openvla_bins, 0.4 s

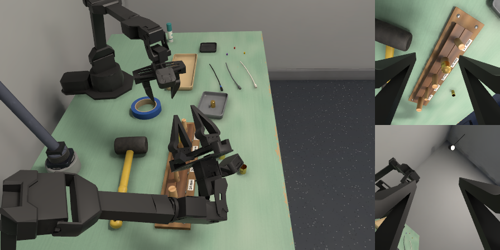R -2 -20 693, -27 -94 21, 64 -34 -69, 54. L -75 -83 1013, 7 77 64, 95 -25 19, 54. Camera 774, -7 -75 -65

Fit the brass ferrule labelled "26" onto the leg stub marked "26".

128 128 128 128 128 128 207 123 121 129 129 127 129 206
